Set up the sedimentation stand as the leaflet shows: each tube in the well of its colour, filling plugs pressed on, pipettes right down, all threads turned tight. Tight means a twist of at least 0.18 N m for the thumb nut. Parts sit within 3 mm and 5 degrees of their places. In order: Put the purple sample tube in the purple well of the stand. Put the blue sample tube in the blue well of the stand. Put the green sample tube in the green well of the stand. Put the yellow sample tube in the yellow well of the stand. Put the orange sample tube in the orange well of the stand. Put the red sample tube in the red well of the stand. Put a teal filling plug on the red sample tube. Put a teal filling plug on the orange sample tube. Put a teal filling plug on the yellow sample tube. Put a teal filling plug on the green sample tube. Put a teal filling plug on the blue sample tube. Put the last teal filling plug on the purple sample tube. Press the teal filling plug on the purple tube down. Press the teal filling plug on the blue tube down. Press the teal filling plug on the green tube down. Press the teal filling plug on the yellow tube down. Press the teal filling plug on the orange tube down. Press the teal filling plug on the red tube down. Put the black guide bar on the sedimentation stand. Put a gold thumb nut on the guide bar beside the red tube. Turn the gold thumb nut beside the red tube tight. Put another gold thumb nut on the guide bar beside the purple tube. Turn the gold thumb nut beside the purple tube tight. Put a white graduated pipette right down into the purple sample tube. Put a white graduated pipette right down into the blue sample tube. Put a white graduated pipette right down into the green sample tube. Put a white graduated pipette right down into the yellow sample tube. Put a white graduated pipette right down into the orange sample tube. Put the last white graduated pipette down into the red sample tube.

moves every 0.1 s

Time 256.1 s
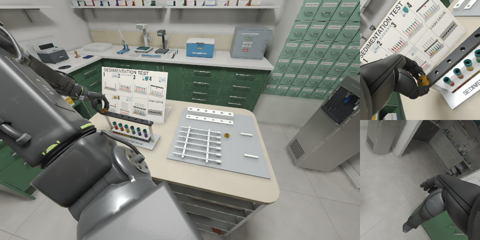C541 R624571214500600500599500513080t513490603i518589604m503590605r489590602l476588586e577511141 L406596380500600500455500411019t513477604i520445605m505446605r492464547l482465543e420508305 E554541

L498500498500561500500
L498500498500559500500
L498500498499555500500
L499500498499543500500
L499499498499526500500
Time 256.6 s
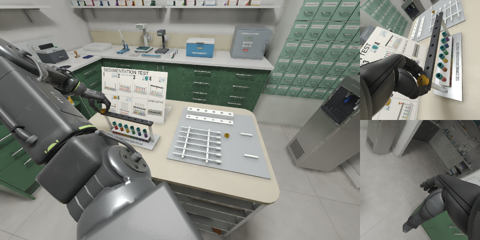C541 R624571214500600500599500513080t513490603i518589604m503590605r489590602l476588586e577511140 L406596379500600501407500464019t513476604i520444605m504445605r492464547l482465543e415523313 E554541

Lt499491498i499508498m501505498
L499499498
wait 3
Lt500495499i499504499m500503499
Lt501500500i499500500m500501500
L498499498500500500500t500501500i500499500m500499500
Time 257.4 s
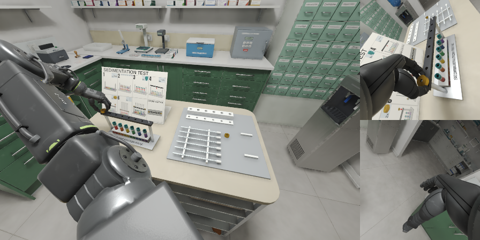C541 R624571214500600500599500513080t513490603i518589604m503590605r489590602l476588586e576511140 L406596379500600500405500470020t512477604i520444605m505444605r492464547l482465543e415525315 E554541

Lt500502500i500499500m500498500
Lt500502500i500498500m500498500
Lt500503500i500498500m500498500
Lt500503500i500497500m500497500
hold
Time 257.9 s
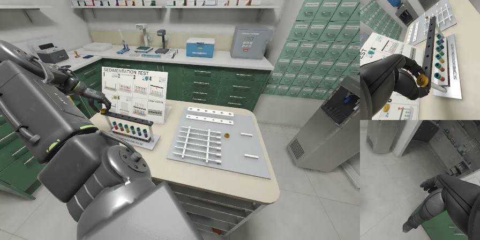C541 R624571214501600500599499513080t513490603i518589604m503590605r489590602l476588586e577511140 L406596379500600500405500470027t512480604i520440605m505440605r492464547l482465543e416525315 E554541

hold
Lt500501500m500499500r500500501l500501502
L501499499500494500500t500502501r500501503l500501503
L501498499500482500500r500503504l500502505
L501497499500466500500r500501505
L501497498500450500500l500500502
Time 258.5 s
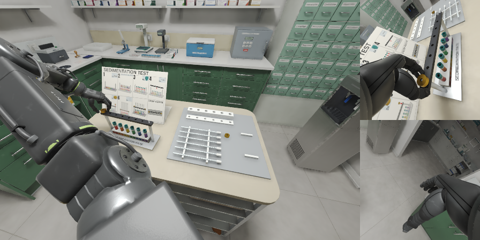C541 R624571214501600500599499513080t513490603i518589604m503590605r489590602l476588586e577511140 L406596379500600500410500455032t512483605i520439605m505438605r492467551l482467547e416522312 E554541

L501498498500439500500r500500502l501500501
L500498498500432500500r500500502l501500501
L500498498500429500500l501501502
L500498498501427500500r500500502
L500499498501427500500l500500501
